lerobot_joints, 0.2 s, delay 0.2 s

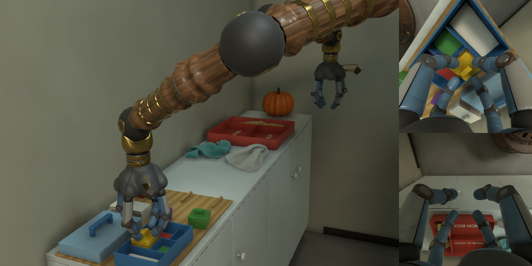R joints -17 78 112 128 114 81 19, 372 -529 947, 0 0 -100, 70 71 0, 51, tips 0 -35 179, 35 0 179, 0 35 179, -35 0 179. L joints 64 79 -118 86 79 -62 -62, 647 488 832, 0 0 -100, -1 100 0, 44, tips 0 31 179, 30 -1 178, 0 -32 179, -30 0 179. Torso joints 444. Base. Camera 59 1326 1391, 43 -86 -29, -90 -44 -4
{"right_j1.pos": -17.3, "right_j2.pos": 78.1, "right_j3.pos": 112.3, "right_j4.pos": 128.4, "right_j5.pos": 113.7, "right_j6.pos": 80.7, "right_j7.pos": 19.3, "right_grip.pos": 26, "right_thumb_x.pos": 0.0, "right_thumb_y.pos": -35.0, "right_thumb_z.pos": 178.6, "right_index_x.pos": 34.8, "right_index_y.pos": 0.5, "right_index_z.pos": 178.7, "right_middle_x.pos": 0.2, "right_middle_y.pos": 35.4, "right_middle_z.pos": 178.9, "right_ring_x.pos": -34.9, "right_ring_y.pos": -0.1, "right_ring_z.pos": 179.1, "left_j1.pos": 64.4, "left_j2.pos": 78.9, "left_j3.pos": -117.6, "left_j4.pos": 86.2, "left_j5.pos": 79.4, "left_j6.pos": -61.8, "left_j7.pos": -62.4, "left_grip.pos": 22, "left_thumb_x.pos": 0.0, "left_thumb_y.pos": 31.4, "left_thumb_z.pos": 178.8, "left_index_x.pos": 29.9, "left_index_y.pos": -0.6, "left_index_z.pos": 178.4, "left_middle_x.pos": -0.3, "left_middle_y.pos": -32.0, "left_middle_z.pos": 178.6, "left_ring_x.pos": -29.5, "left_ring_y.pos": -0.2, "left_ring_z.pos": 178.6, "t1.pos": 444.4, "forward.pos": 0.0, "left.pos": 0.0, "turn_left.pos": 0.0}

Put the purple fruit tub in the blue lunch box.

{"right_j1.pos": -17.2, "right_j2.pos": 78.1, "right_j3.pos": 112.4, "right_j4.pos": 128.3, "right_j5.pos": 113.7, "right_j6.pos": 80.7, "right_j7.pos": 19.3, "right_grip.pos": 26, "right_thumb_x.pos": 0.0, "right_thumb_y.pos": -35.1, "right_thumb_z.pos": 178.6, "right_index_x.pos": 34.7, "right_index_y.pos": 0.5, "right_index_z.pos": 178.7, "right_middle_x.pos": 0.2, "right_middle_y.pos": 35.9, "right_middle_z.pos": 179.3, "right_ring_x.pos": -34.8, "right_ring_y.pos": 0.0, "right_ring_z.pos": 179.1, "left_j1.pos": 64.1, "left_j2.pos": 81.0, "left_j3.pos": -117.1, "left_j4.pos": 88.7, "left_j5.pos": 80.6, "left_j6.pos": -62.6, "left_j7.pos": -60.6, "left_grip.pos": 21, "left_thumb_x.pos": 0.0, "left_thumb_y.pos": 30.8, "left_thumb_z.pos": 178.8, "left_index_x.pos": 30.8, "left_index_y.pos": 0.4, "left_index_z.pos": 179.2, "left_middle_x.pos": -0.3, "left_middle_y.pos": -30.8, "left_middle_z.pos": 178.9, "left_ring_x.pos": -30.3, "left_ring_y.pos": -0.2, "left_ring_z.pos": 179.1, "t1.pos": 444.7, "forward.pos": -0.1, "left.pos": 0.0, "turn_left.pos": 0.0}
